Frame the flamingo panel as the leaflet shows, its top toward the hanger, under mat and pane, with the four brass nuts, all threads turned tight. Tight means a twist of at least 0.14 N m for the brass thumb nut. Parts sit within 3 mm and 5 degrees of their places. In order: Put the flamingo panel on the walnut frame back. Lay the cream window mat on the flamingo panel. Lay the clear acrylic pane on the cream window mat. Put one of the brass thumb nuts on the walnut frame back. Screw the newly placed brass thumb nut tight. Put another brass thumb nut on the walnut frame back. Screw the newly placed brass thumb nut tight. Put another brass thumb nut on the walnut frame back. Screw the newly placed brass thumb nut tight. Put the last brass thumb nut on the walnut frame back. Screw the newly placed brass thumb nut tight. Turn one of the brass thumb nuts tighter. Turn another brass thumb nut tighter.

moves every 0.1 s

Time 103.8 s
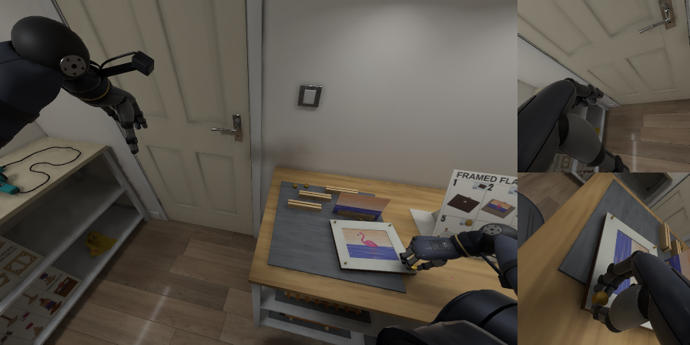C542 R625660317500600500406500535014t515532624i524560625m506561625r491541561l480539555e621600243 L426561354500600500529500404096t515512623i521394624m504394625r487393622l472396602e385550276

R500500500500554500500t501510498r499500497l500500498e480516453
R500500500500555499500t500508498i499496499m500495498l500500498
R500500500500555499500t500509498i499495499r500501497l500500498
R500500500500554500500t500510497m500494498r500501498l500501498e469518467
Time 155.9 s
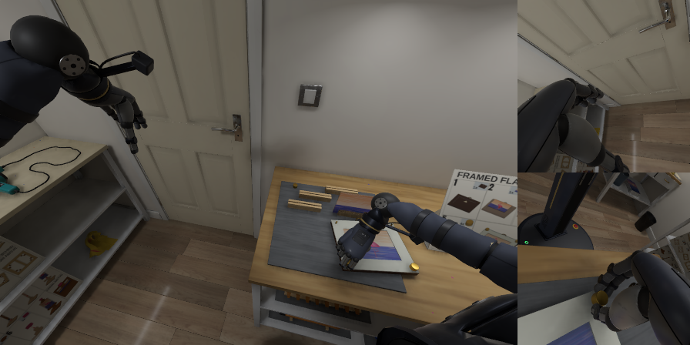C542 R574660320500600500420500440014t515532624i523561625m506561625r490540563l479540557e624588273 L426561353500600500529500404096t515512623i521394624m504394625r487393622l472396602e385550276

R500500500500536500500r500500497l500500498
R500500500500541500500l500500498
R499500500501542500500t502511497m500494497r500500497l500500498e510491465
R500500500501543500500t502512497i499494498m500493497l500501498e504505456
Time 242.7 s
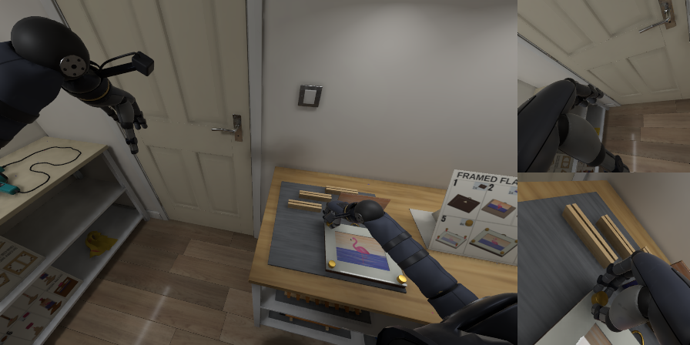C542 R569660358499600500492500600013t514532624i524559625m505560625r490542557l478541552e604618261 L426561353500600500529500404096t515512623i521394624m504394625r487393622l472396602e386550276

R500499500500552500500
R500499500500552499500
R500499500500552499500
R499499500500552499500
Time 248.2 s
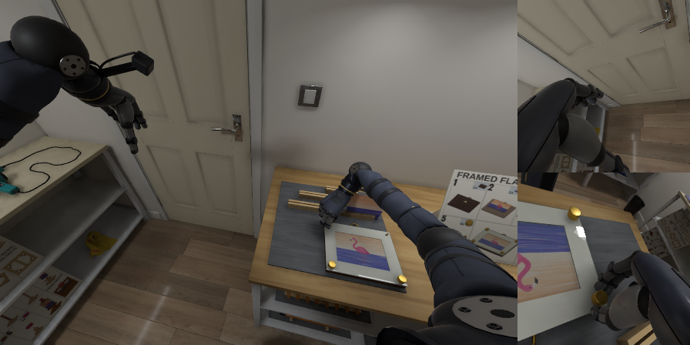C542 R569660358500600500418500443019t514530625i524563625m507563626r490540566l479539560e600600300 L426561353500600500529500404096t515512623i521394624m504394625r487393622l472396602e386550276

R501501499500502500500t501508499i499500500m500500499
R501501500500505500500t501503499i499499500m500497499e505498498
R500501500500512500500t502507498i499496499m499492498r500500498l500501498
R500501499500520500500t502512496i499492498m499490497r500500497l501500497
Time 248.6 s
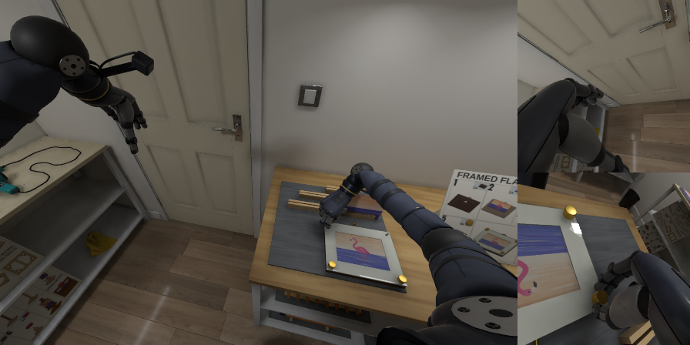C542 R569660358500600500413500450015t514533625i524563626m507563626r490540566l479539560e602599299 L426561353500600500529500404096t515512623i521394624m504394625r487393622l472396602e386550276

R501501499500532500500t503514496l501500497
R501501500500542500500r500500497l501500497
R501501500500547501500r500500497
R501501500500548501500r500500497l500500498
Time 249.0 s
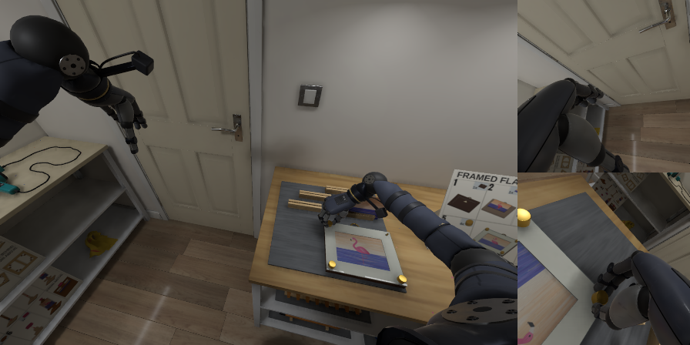C542 R569660358500600499400500505014t514533624i524562625m506562625r490540562l479539556e612600286 L426561353500600500529500404096t515512623i521394624m504394625r487393622l472396602e386550276

R501501500500547500500t502514495r500500497l500500498
R500501501501546500500
R499501501501544500500r500501497l500501498e508505471
R500500501501543500500e494523469
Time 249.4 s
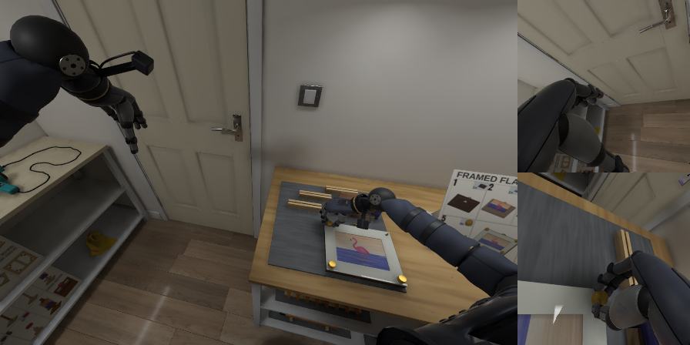C542 R569660358500600499425500566014t514533624i524561625m506562625r491540559l479540553e619598273 L426561354500600500529500404096t515512623i521394624m504394625r487393622l472396602e386550276

R500500501500545500500e485532471
R500500501500546500500r499501499l500501499
R501500501501533500500
R501500501501515499500
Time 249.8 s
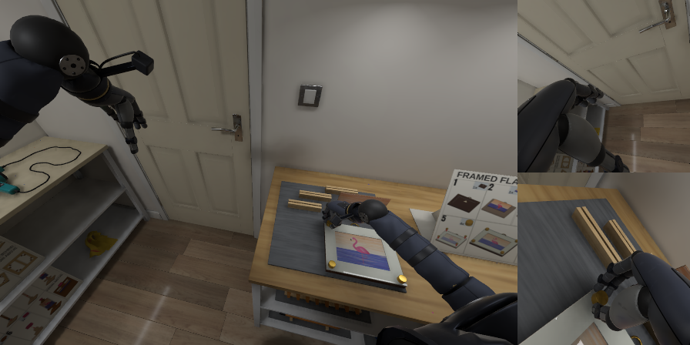C542 R569660358498600500475500597014t514533624i524561625m506562625r490541557l479541552e612611263 L426561353500600500529500404096t515512623i521394624m504394625r487393622l472396602e386550276

Rt502513496m500494498r500501499l500501499
Rt502509497i499496498m500495498
hold
Rt501504499i499498499m500498499
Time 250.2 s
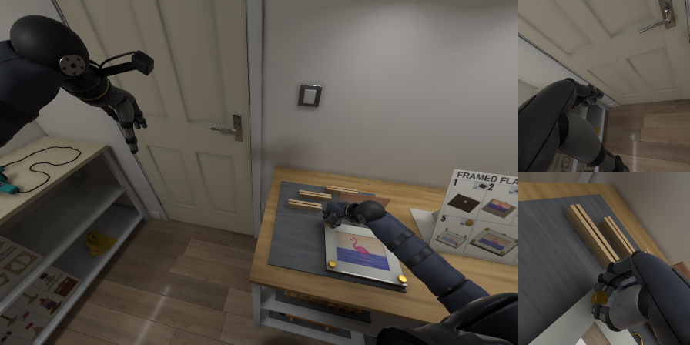C542 R569660358499600500478500598014t514532624i524562625m506562625r490542556l478542551e611612263 L426561353500600500529500404096t515512623i521394624m504394625r487393622l472396602e386550276

Rt499500500i500500501m500501500r500499501l500499501
Rt500499500i500502500m500502500
Rt500498500i500503500m500503500
Rt500497500i500504500m500504500
Rt500493500i500506500m500506500r500500502l501500502
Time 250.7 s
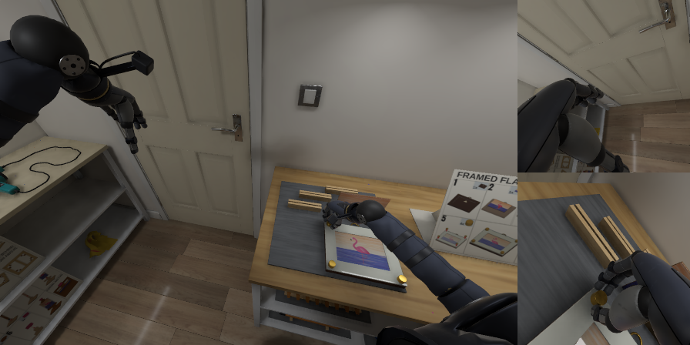C542 R569660358500600500478500598022t514529624i524566625m506566625r490541557l478541552e611612263 L426561353500600500529500404096t515512623i521394624m504394625r487393622l472396602e385550276

Rt500493500i500504500r500499504l500500503
Rt501493500l500499503
Rr500501504l500500503
Rt501500500r500501504l500500502
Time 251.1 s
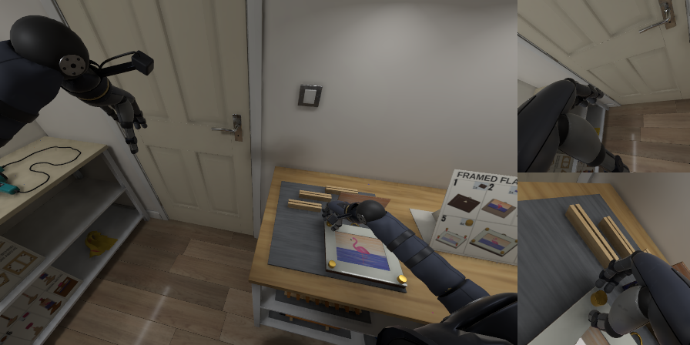C542 R569660358500600500478500598032t515522624i524569625m506570625r490541562l478540556e611612263 L426561353500600500529500404096t515512623i521394624m504394625r487393622l472396602e386550276

R500494500t500502500
R500487500l500500502
R503476502500499500500r500499501
R507467504r500499501
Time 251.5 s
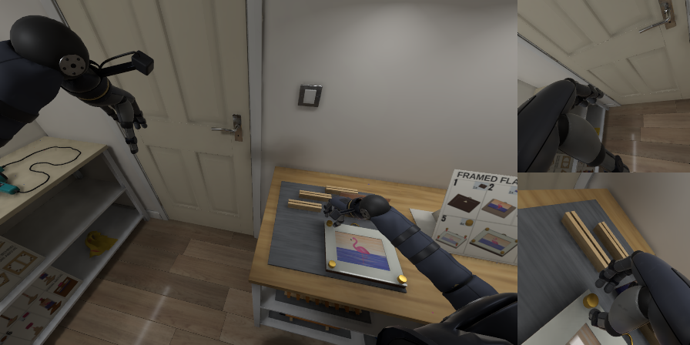C542 R570653359500600500478500597030t515524624i524569625m506570625r490541565l478541558e613610264 L426561353500600500529500404096t515512623i521394624m504394625r487393622l472396602e386550276

R514458509500497500500r500499501l501499502
R521452513500495500500
R529452518500494500500l501499500e516471516
R536459522499493500500l500499500e513473516
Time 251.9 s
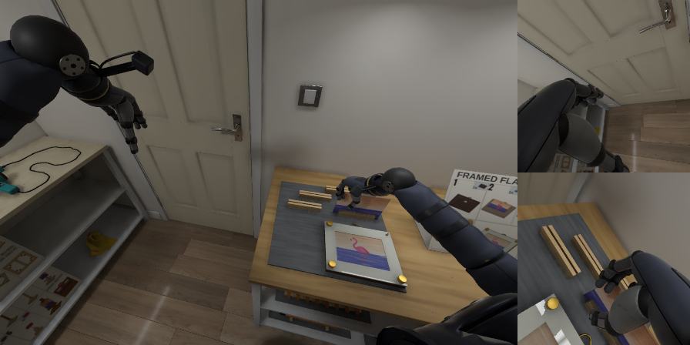C542 R580633365500600500470500596030t515524624i524569625m506570625r490540566l479539559e620599269 L426561353500600500529500404096t515512623i521394624m504394625r487393622l472396602e386550276

R543470527499491500500
R549481530500490500500
R552492532500490501500
R552499532500489500500
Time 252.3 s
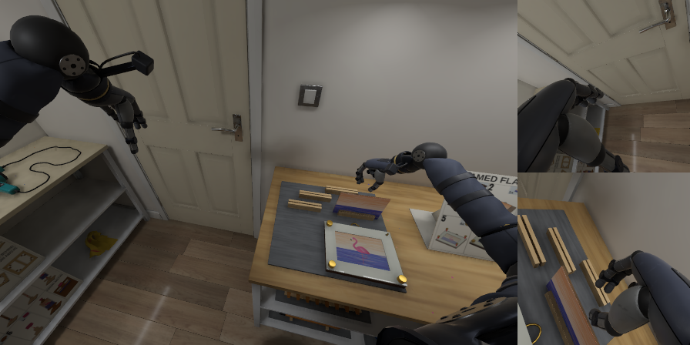C542 R601626378499600499457500590030t515524624i524569625m506570625r490540566l478539560e622589278 L426561353500600500529500404096t515512623i521394624m504394625r487393622l472396602e385550276

R550503531501490499500
R546505528501491499500
R533507520500493500500
R519509511500496500500
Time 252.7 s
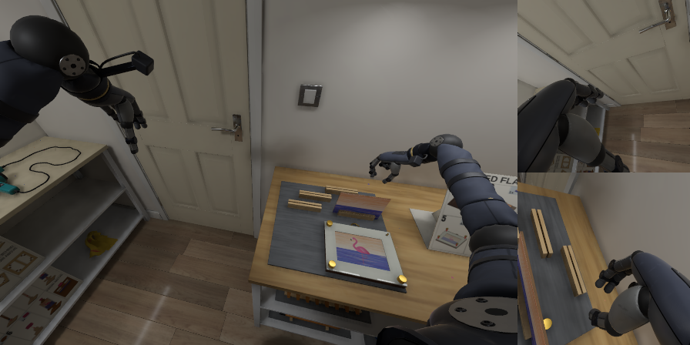C542 R618628388498600499446500584030t515524624i524569625m506570625r490540566l478539560e615587293 L426561353500600500529500404096t515512623i521394624m504394625r487393622l472396602e385550276

R509508505500498499500
hold
hold
hold
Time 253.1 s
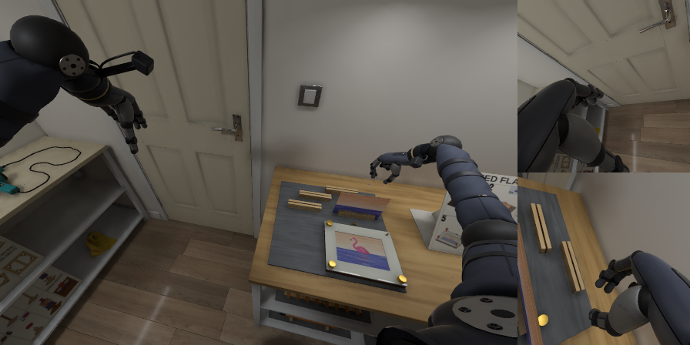C542 R620630389499600499445500583030t515524624i524569625m506570625r490540566l478539560e613586296 L426561353500600500529500404096t515512623i521394624m504394625r487393622l472396602e385550276

R499500495500495500500
R498501489498489500500
R498502485497484501500
R497502483497481502500
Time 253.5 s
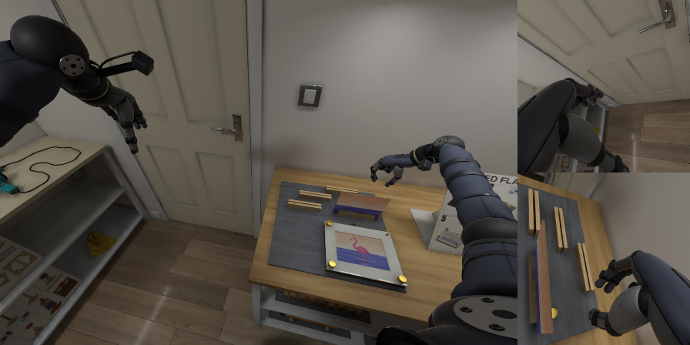C542 R619630384498600497431501572030t515524624i524569625m506570625r490540566l478539560e613586297 L426561353500600500529500404096t515512623i521394624m504394625r487393622l472396602e385550276

R496502482496481502500
R496502482496481501500
R497501486497484501500
R498501490498489501500
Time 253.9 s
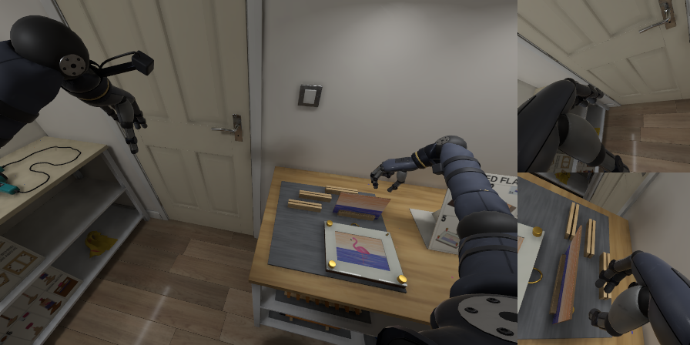C542 R617631377498600492415503552030t515524624i524569625m506570625r490540566l478539560e612584299 L426561353500600500529500404096t515512623i521394624m504394625r487393622l472396602e385550276

R498501494498494501500
R499500498499498500500
hold
hold
R500500499
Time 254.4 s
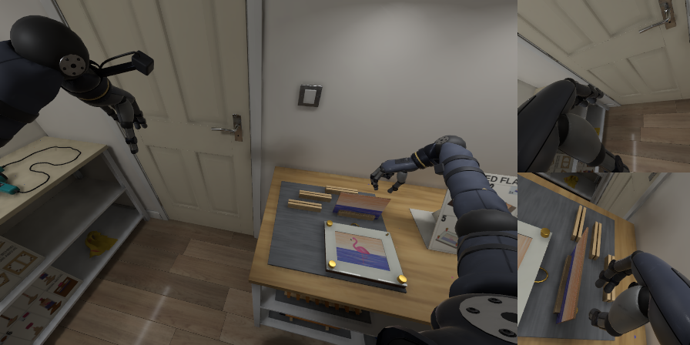C542 R617631376498600491413503549030t515524624i524569625m506570625r490540566l478539560e611584300 L426561353500600500529500404096t515512623i521394624m504394625r487393622l472396602e385550276

R500504499e500504500 L500504500e500504500
R500511500e500511500 L500511500e500511500
R500520500e500518501 L500519500e500518500
R500525500e499522501 L500525500e499523499
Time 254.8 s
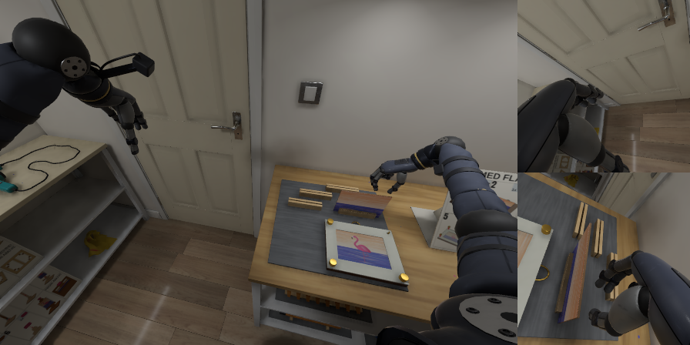C542 R617632376498600491413503549030t515524624i524569625m506570625r490540566l478539560e611584300 L426562354500600500529500404096t515512623i521394624m504394625r487393622l472396602e385550276

R500524501e499521501 L500525500e499522499
R500522500e500521500 L499522500e500521500
R500520499e500521500 L499520500e500521500
R500518499e500519500 L500518499e500519500
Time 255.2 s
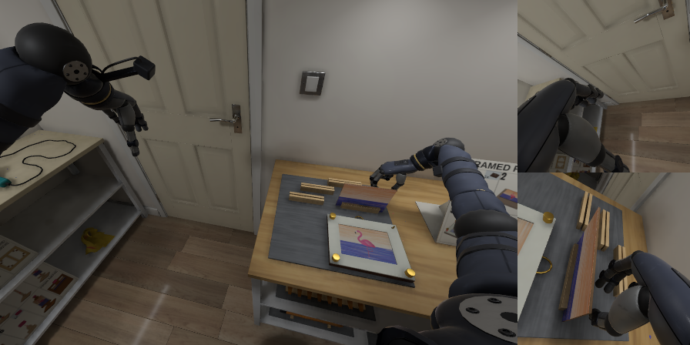C542 R617633376498600491413503549030t515524624i524569625m506570625r490540566l478539560e611584300 L426563354500600500529500404096t515512623i521394624m504394625r487393622l472396602e385551276

R499518500e500518500 L501518500e500518500
R500517500e500518500 L500517500e500518500
R500517500e500518500 L500517500e500518500
R500515500e501517500 L500515500e501516500
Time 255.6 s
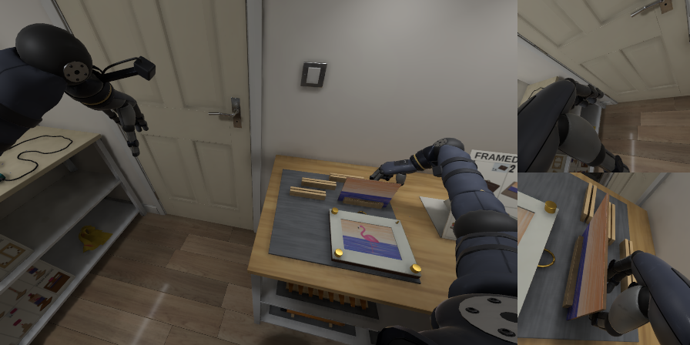C542 R617633376498600491413503549030t515524624i524569625m506570625r490540566l478539560e611584300 L426563353500600500529500404096t515512623i521394624m504394625r487393622l472396602e385551276

R500509500e502513499 L500509500e501511501
R500502500
L500499499
hold
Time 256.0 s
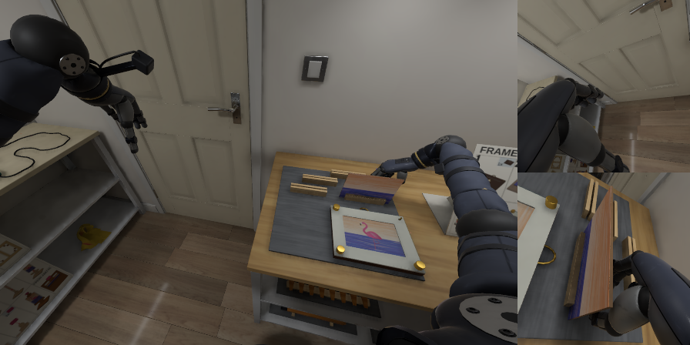C542 R617631376498600491413503549030t515524624i524569625m506570625r490540566l478539560e611584300 L426561354500600500529500404096t515512623i521394624m504394625r487393622l472396602e385549276

hold
hold
R499506500
R499511499499500500500
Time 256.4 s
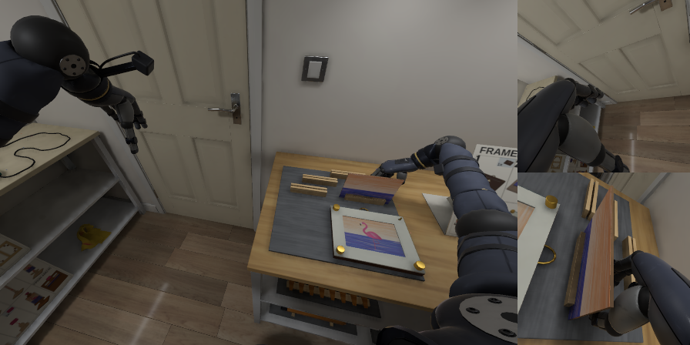C542 R617632376498600491413503549030t515524624i524569625m506570625r490540566l478539560e611584300 L426561353500600500529500404096t515512623i521394624m504394625r487393622l472396602e385549276

R500512499
R500511500
R500510500
R500509500
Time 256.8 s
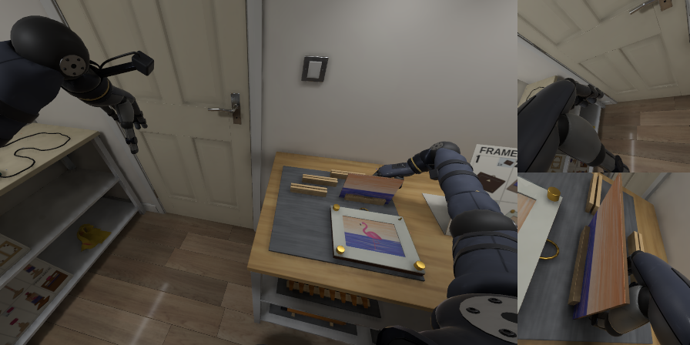C542 R617637376498599490413504549030t515524624i524569625m506570625r490540566l478539560e610585301 L426561353500600500529500404096t515512623i521394624m504394625r487393622l472396602e385549276

R500509500
R499508500
R499505500
hold
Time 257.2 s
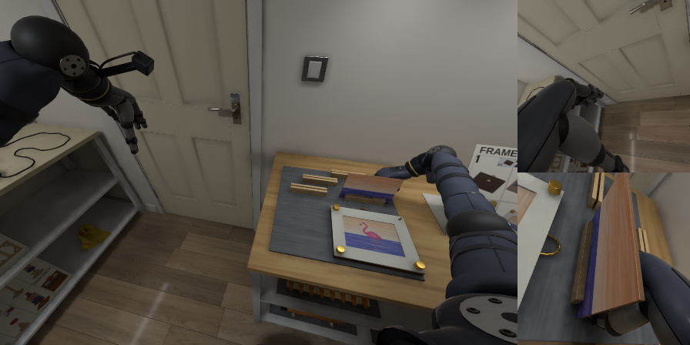C542 R617640376498599490413503549030t515524624i524569625m506569625r490540566l478539560e609586302 L426561353500600500529500404096t515512623i521394624m504394625r487393622l472396602e385549276

hold
R501500500t500504500i500495500m500495500
hold
Rt500504500i500495500m500495500
